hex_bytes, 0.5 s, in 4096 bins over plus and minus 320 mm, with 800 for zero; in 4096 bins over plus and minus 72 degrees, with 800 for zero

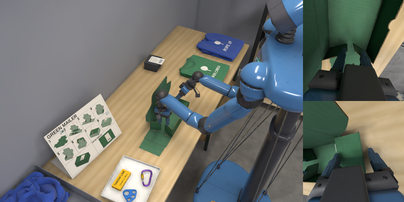R 189 1361 1439, -52 86 2, 45 25 86, 82. L 88 1367 1215, 10 99 -5, 88 -11 -46, 42. Base. Camera 2230, 0 70 72, 100 -1 0

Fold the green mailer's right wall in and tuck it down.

7DB8158479AE7F78DF2178008008008008008008AE800800800
